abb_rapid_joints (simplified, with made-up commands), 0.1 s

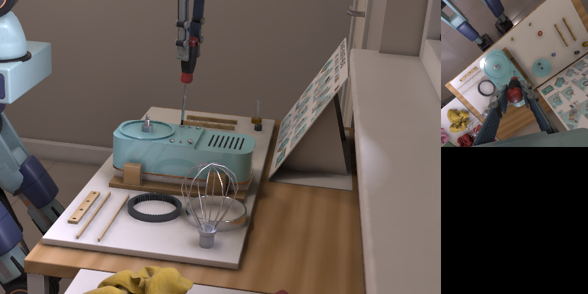R joints -13 16 -22 104 7 62 13, 472 -41 1022, -1 1 -100, 42 91 1, 31. Torso joints 329. Base. Camera 685 -1514 1366, -8 93 -35, 99 11 6
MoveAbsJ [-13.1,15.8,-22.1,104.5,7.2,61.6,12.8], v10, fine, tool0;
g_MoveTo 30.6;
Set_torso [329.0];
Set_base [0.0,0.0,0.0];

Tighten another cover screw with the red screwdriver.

MoveAbsJ [-14.7,16.0,-23.9,105.0,7.4,61.1,24.5], v80, fine, tool0;
g_MoveTo 21.6;
